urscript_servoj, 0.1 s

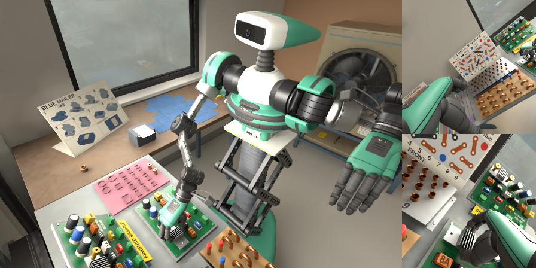R joints 47 7 -62 81 10 -76 62, 529 61 44, 0 5 -100, 100 -1 0, 36, tips 16 20 125, 24 71 125, 6 71 125, -10 42 57, -22 42 52. L joints 112 116 -70 130 99 -87 16, 296 420 394, 0 -1 -100, -100 0 0, 96, tips 15 12 123, 21 -106 124, 4 -106 125, -13 -107 122, -28 -104 102. Torso joints 311. Base. Camera 775 449 783, -56 -60 -57, -73 69 0
servoj([0.8157, 0.1306, -1.0883, 1.4191, 0.1792, -1.3283, 1.0857]) # right
rq_move(160) # right
set_thumb([0.016, 0.020, 0.125]) # right
set_index([0.024, 0.071, 0.125]) # right
set_middle([0.006, 0.071, 0.125]) # right
set_ring([-0.010, 0.042, 0.057]) # right
set_little([-0.022, 0.042, 0.052]) # right
servoj([1.9502, 2.0208, -1.2141, 2.2712, 1.7208, -1.5256, 0.2774]) # left
rq_move(0) # left
set_thumb([0.015, 0.012, 0.123]) # left
set_index([0.021, -0.106, 0.124]) # left
set_middle([0.004, -0.106, 0.125]) # left
set_ring([-0.013, -0.107, 0.122]) # left
set_little([-0.028, -0.104, 0.102]) # left
set_torso([0.311])
set_base([0.000, 0.000, 0.0000])

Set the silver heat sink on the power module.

servoj([0.8217, 0.1311, -1.0822, 1.4332, 0.1849, -1.3468, 1.0805]) # right
rq_move(198) # right
set_thumb([0.016, 0.028, 0.123]) # right
set_index([0.023, 0.068, 0.125]) # right
set_middle([0.006, 0.068, 0.124]) # right
set_ring([-0.011, 0.042, 0.057]) # right
set_little([-0.021, 0.042, 0.052]) # right
